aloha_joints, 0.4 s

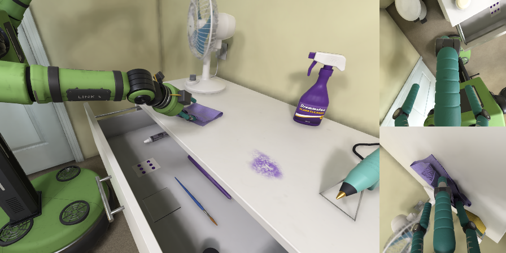R joints 24 87 -33 83 126 -33 49, 554 -507 241, 78 26 -57, -57 -7 -82, 57. L joints 138 -10 -109 33 140 -115 47, 452 -30 561, 0 0 -100, 0 -100 0, 102. Torso joints 596. Camera 240 -963 515, 49 70 -52, 83 -56 3
[2.414, -0.175, -1.904, 0.584, 2.437, -2.009, 0.817, 1.00, 0.412, 1.514, -0.577, 1.449, 2.197, -0.578, 0.863, 0.56, 0.596]

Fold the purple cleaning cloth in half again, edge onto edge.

[2.414, -0.174, -1.904, 0.586, 2.437, -2.008, 0.818, 1.00, 0.428, 1.573, -0.589, 1.499, 2.078, -0.646, 1.017, 0.56, 0.596]
